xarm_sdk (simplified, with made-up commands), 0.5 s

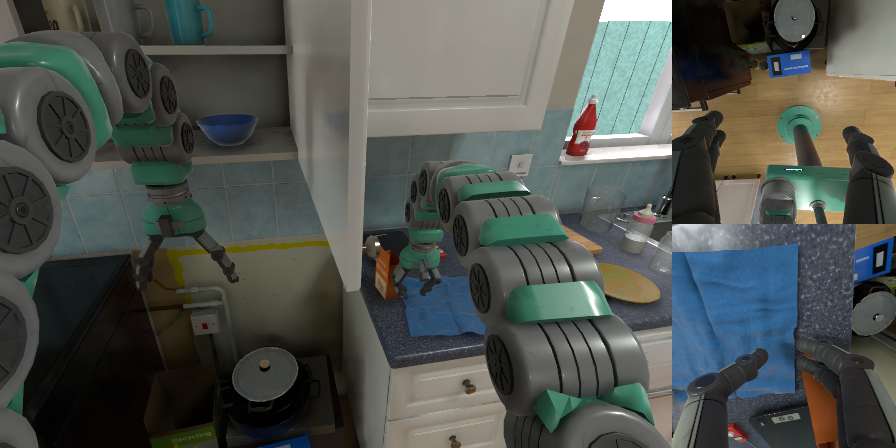R 751 -254 958, 14 0 -99, 7 100 1, 30, tips 0 -26 145, 12 22 146, -12 21 146. L 559 214 1161, 0 0 -100, 0 -100 0, 126, tips 0 75 145, 12 -74 147, -12 -74 147. Camera 41 -6 1521, 89 -6 -46, -7 -100 0
right.set_servo_cartesian([751.0, -253.8, 957.7, 179.6, 7.9, 175.8])
right.set_gripper_position(205)
right.move_thumb(0.0, -26.0, 144.8)
right.move_index(11.5, 21.7, 146.0)
right.move_middle(-11.5, 21.3, 146.0)
left.set_servo_cartesian([559.0, 213.9, 1161.4, -180.0, 0.0, 0.0])
left.set_gripper_position(850)
left.move_thumb(0.0, 75.2, 145.4)
left.move_index(11.5, -74.1, 146.5)
left.move_middle(-11.5, -74.1, 146.5)

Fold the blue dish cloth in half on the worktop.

right.set_servo_cartesian([752.3, -251.7, 957.2, 178.7, 8.0, 177.2])
right.set_gripper_position(214)
right.move_thumb(0.0, -25.0, 144.8)
right.move_index(11.5, 24.0, 146.6)
right.move_middle(-11.5, 23.6, 146.6)
left.set_servo_cartesian([559.0, 213.7, 1161.5, -180.0, 0.0, 0.0])
